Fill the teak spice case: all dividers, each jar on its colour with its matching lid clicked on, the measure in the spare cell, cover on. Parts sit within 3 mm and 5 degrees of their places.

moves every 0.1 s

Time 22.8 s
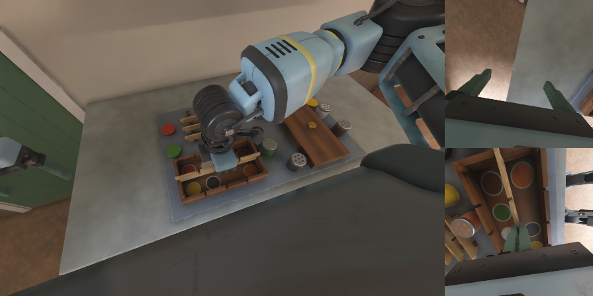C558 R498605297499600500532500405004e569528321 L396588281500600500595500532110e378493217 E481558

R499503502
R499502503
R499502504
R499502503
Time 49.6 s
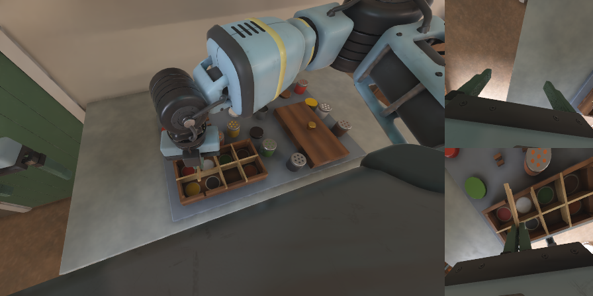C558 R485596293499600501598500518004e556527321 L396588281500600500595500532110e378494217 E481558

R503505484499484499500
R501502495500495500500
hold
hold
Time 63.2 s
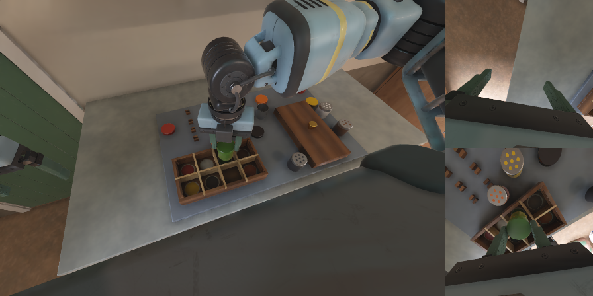C558 R502592306500600500599500488047e578524320 L396587281500600500595500532110e379493216 E481558

R498520500
R499521500501500500500
R500515501
R500509500
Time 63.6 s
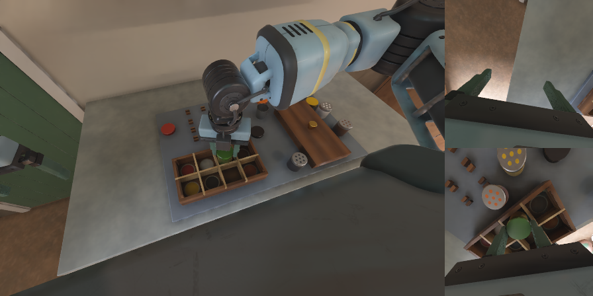C558 R502600306500600500599500489047e576529320 L396587280500600500595500532110e378493216 E481558

R500505500500500500511
hold
hold
hold
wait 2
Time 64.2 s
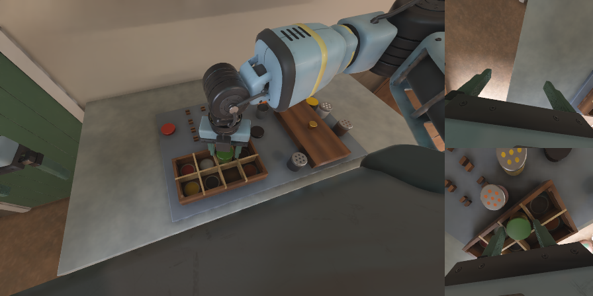C558 R502601306500600500599500489058e576530321 L396587280500600500595500532110e378493216 E481558

R500493500
R502486502500501500500
R512484512500503500500
R524488523499504500500e528493493
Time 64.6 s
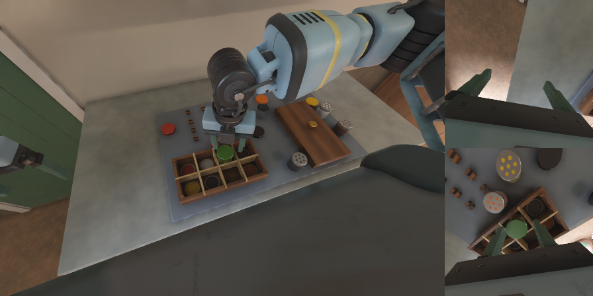C558 R506595310500600501599500486058e580527320 L396587281500600500595500532110e379493216 E481558

R533494531499505500500e536496491
R537498536500506500500
R538500537500506500500
R537501536500506500500
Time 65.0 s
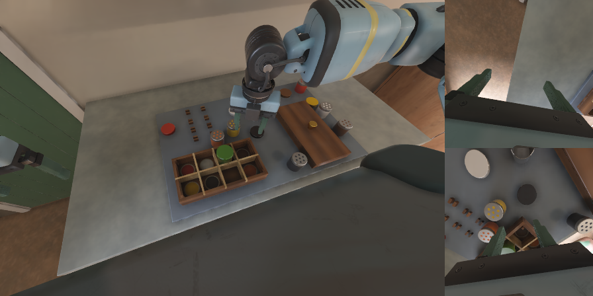C558 R519594324500600500598500478058e596527315 L396587280500600500595500532110e378493216 E481558

R532508531500506500500
R524513524500505500500
R513510513
hold
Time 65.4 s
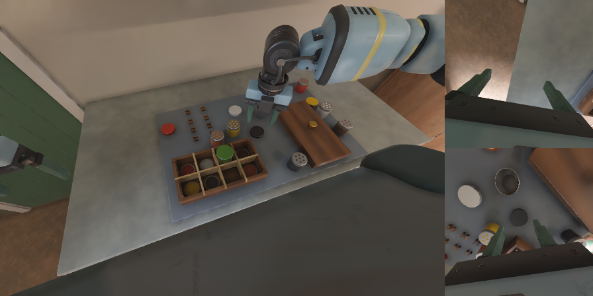C558 R530598334499600500596500472058e604531312 L396587280500600500595500532110e378493216 E481558

hold
hold
R499517500e497504502
R499532501500500499500e494510504
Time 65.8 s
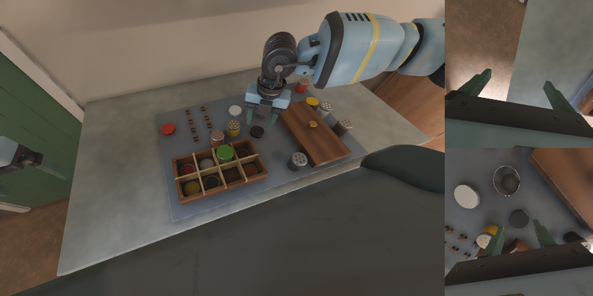C558 R530603334500600500596500472058e603531312 L396587280500600500595500532110e379493216 E481558

R500532500e496512503
R500523500e497509502
R500513500
hold
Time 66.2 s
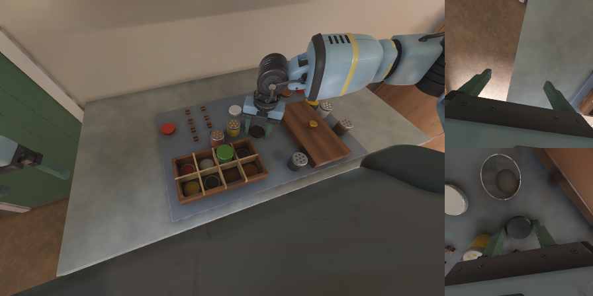C558 R530611334500600500596500472058e601535313 L396587280500600500595500532110e379493216 E481558

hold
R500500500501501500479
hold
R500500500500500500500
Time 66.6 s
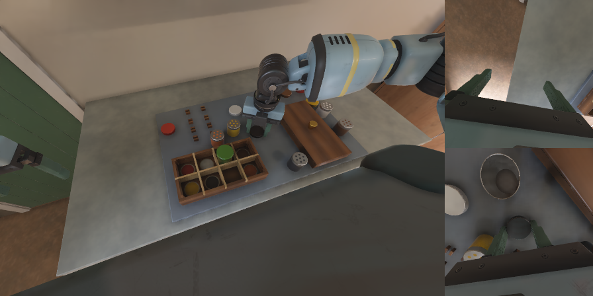C558 R530611334500600501596500471048e602535313 L396586280500600500595500532110e379493216 E481558

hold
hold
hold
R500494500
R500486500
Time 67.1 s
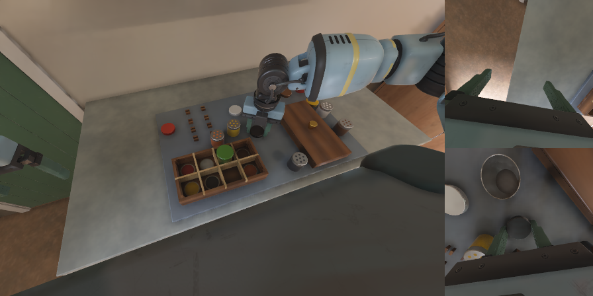C558 R530610334500600500596500471048e602535313 L396587280500600500595500532110e379493216 E481558

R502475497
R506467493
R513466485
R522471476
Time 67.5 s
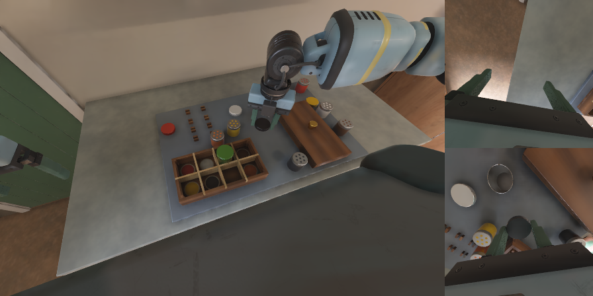C558 R532599332500600501596500471048e607530310 L396587280500600500595500532110e379493216 E481558

R528481469e530493479
R531492465e532499476
R531498464e534504473
R531500464e532506471
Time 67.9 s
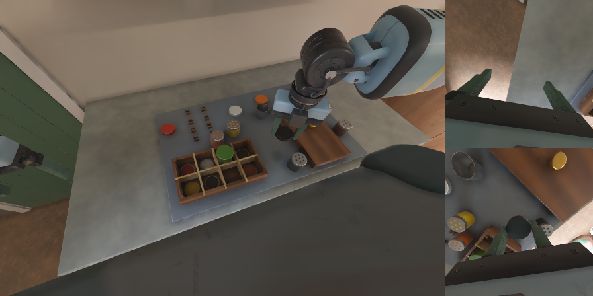C558 R546593316500600501596500471048e621530300 L396587281500600500595500532110e378493216 E481558

R528500468
R523501474
R513501485
hold
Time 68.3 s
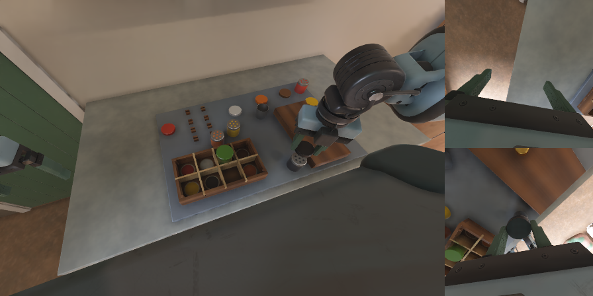C558 R556593305500600501596500471048e631533289 L396587281500600500595500532110e378493216 E481558

R500500500
hold
R500501499
R498508495
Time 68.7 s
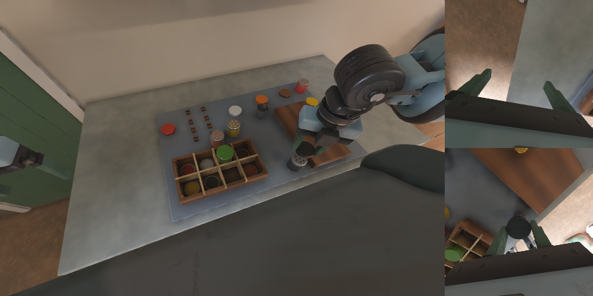C558 R556593305500600500596500471048e631533289 L396587281500600500595500532110e378493216 E481558

R497516492
R498518495
R500515499
R500512501
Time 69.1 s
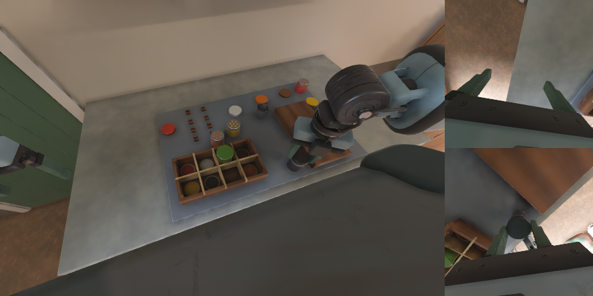C558 R555599303500600500596500471048e631535290 L396587281500600500595500532110e378493216 E481558

R500510500
R500509500
R500509500
R500510500
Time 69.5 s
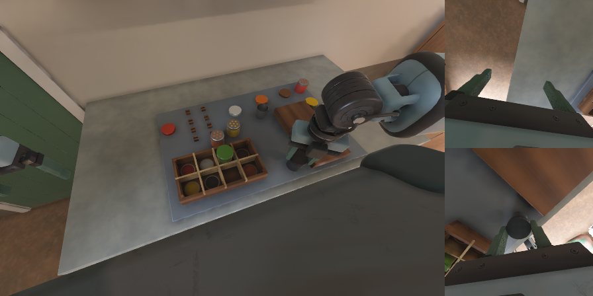C558 R555602303500600501596500471048e631536291 L396587281500600500595500532110e379493217 E481558

hold
hold
R500504500
R500499500
R500494500
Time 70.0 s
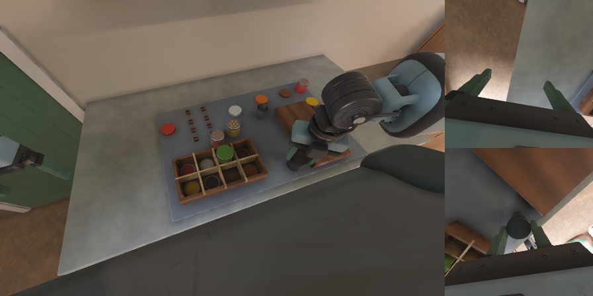C558 R555602303500600500596500471048e631536290 L396587280500600500595500532110e378493216 E481558

R499486500
R493474501e496488504 Le500500500
R485466502e487482513
R472469496e476479524
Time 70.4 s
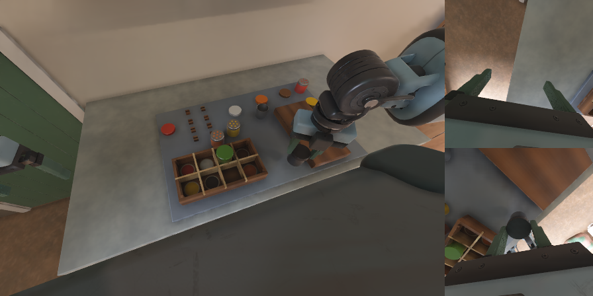C558 R553594303500600500596500471048e628531293 L396587281500600500595500532110e378493216 E481558

R461477489e465478532
R455487486
R452494486
R451498487
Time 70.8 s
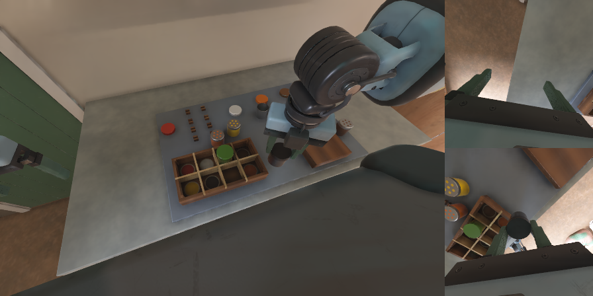C558 R533585297501600500596499471048e609522308 L396586280500600500595500532110e379493216 E481558

R450500488e442488526
R450500488e442490521
R450500488501500501500e443493516
R450501489e443495511
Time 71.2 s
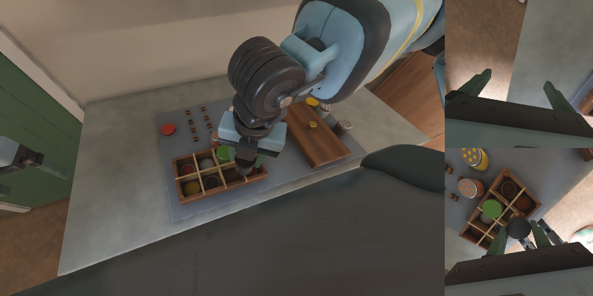C558 R511585292501600500596499471048e583519318 L396587281500600500595500532110e379493216 E481558

R452504489e444497506
R461512491
R474519494
R487513497
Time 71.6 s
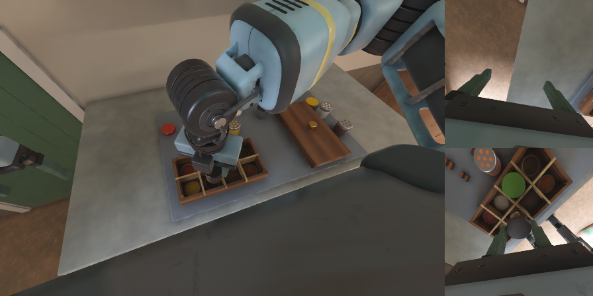C558 R494590288501600500596499471048e562520320 L396587281500600500595500532110e379493216 E481558

hold
R500500500
hold
R501502500
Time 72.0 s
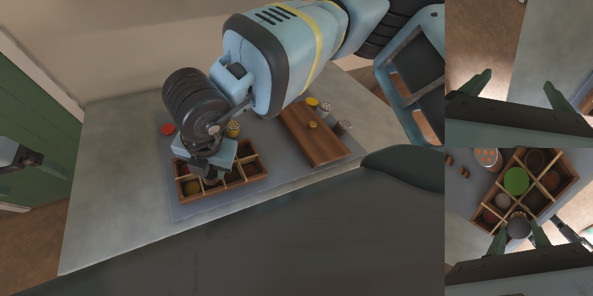C558 R492591288500600500596500471048e561521320 L396587281500600500595500532110e378493216 E481558

R501511500
R500521500
R500521500
R500515500
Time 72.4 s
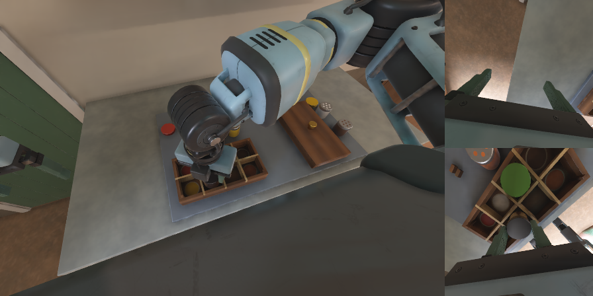C558 R493598287500600500596500471048e560525321 L396587280500600500595500532110e378493216 E481558

R500509500
R500505500500500500510
R500503500
hold
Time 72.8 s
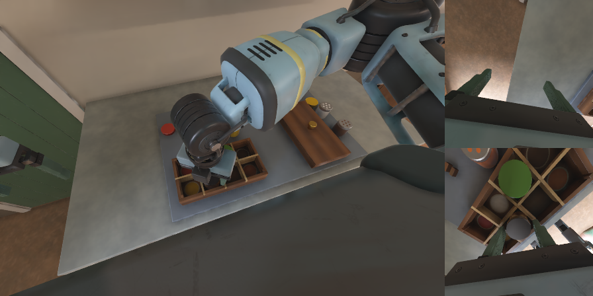C558 R493601287500600500596500471058e560527321 L396587281500600500595500532110e378493216 E481558

hold
hold
hold
R500492500
R502484502
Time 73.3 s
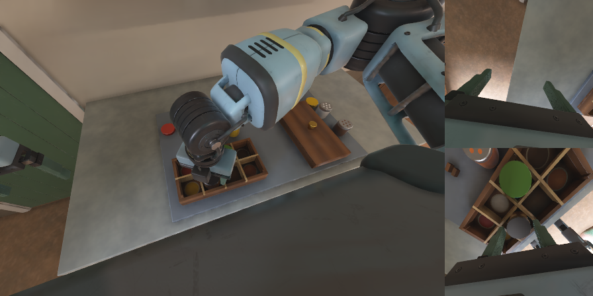C558 R493599288500600500596500471058e560526321 L396587280500600500595500532110e379493216 E481558

R512484510e519489499
R524488520500501500500e535492499
R533494527499502500500e544497497
R537498532499502500500e548500494
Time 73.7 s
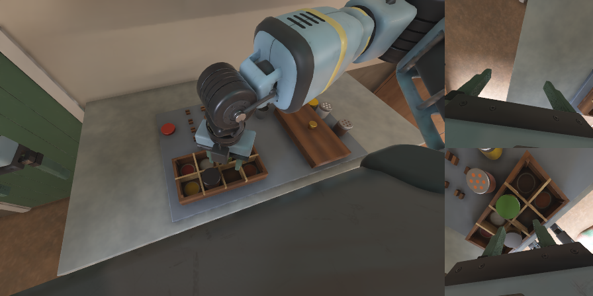C558 R504594297500600500595500469058e574523320 L396587280500600500595500532110e378493216 E481558

R538500533500502500500e550504492
R539500533500502500500e548505489
R539500533500502499500e544503486 Le500499500
R539501533500502499500e540505485
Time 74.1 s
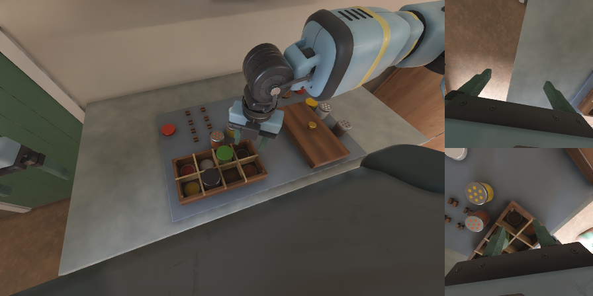C558 R519595311500600500594500467058e595525315 L396588281500600500595500532110e378493217 E481558

R538500533500502500500e538505483
R538499533500502500500
R538500532500502500500
R538500533
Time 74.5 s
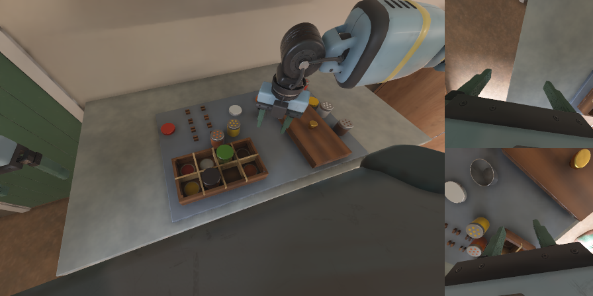C558 R538594327499600500593500464058e611527307 L396586280500600500595500532110e378493216 E481558

R538500533500502499500
R538500533500502499500e519502486
R538500533500502500500e515501488
R538500534500502500500e514504489
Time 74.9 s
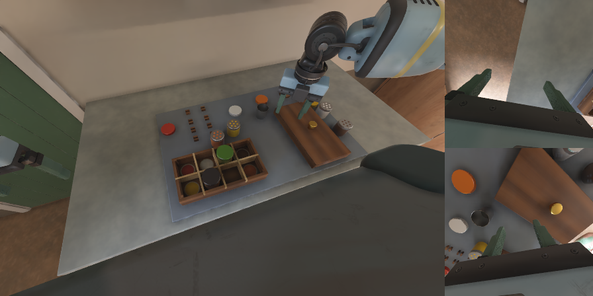C558 R555594342500600499592500461058e619529301 L396587281500600500595500532110e378493216 E481558

R538500533500502500500e509503492
R538500533501502500500
R538500533501502500500
R538500533500502500500
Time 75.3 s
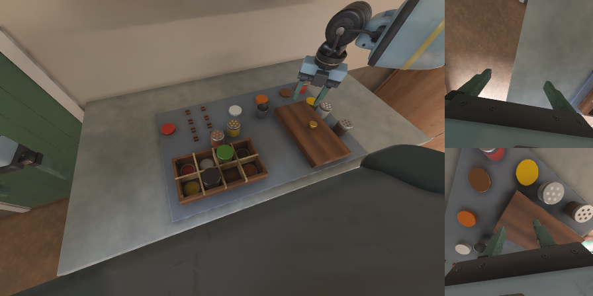C558 R573594357500600500591500458058e623531298 L396587280500600500595500532110e378493216 E481558

R538500533500502500500
R536501532500502500500
R530508527500502499500
R523513520501502499500e494502506
